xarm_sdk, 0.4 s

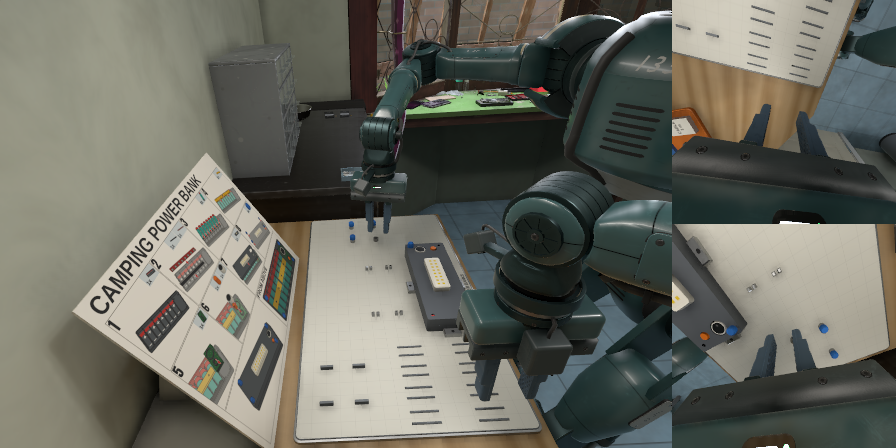R 440 -150 69, 0 0 -100, 96 -27 0, 23. L 360 298 138, 0 -1 -100, -100 1 0, 37. Base. Camera 530 539 499, 0 -86 -52, -100 3 -5
right.set_servo_cartesian([439.5, -149.8, 68.6, 180.0, -0.1, 74.1])
right.set_gripper_position(181)
left.set_servo_cartesian([360.4, 297.6, 137.6, -180.0, -0.3, -90.5])
left.set_gripper_position(286)
base.move(0.0, 0.0, 0.0)

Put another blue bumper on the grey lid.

right.set_servo_cartesian([494.9, -184.1, 58.5, 180.0, -0.2, 73.6])
left.set_servo_cartesian([360.5, 297.6, 137.4, -180.0, -0.3, -90.5])
base.move(-0.1, 0.0, 0.0)
